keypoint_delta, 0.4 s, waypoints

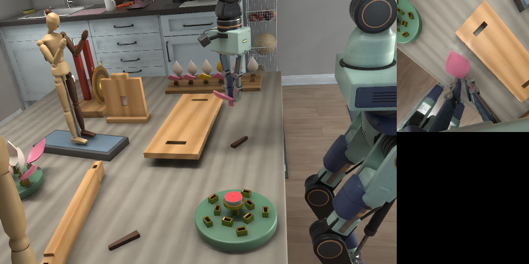R 58 391 983, -1 100 -1, -73 0 68, 13. Base. Camera 564, -5 46 89, 99 10 0

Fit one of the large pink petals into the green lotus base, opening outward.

R469500362490500500505500497
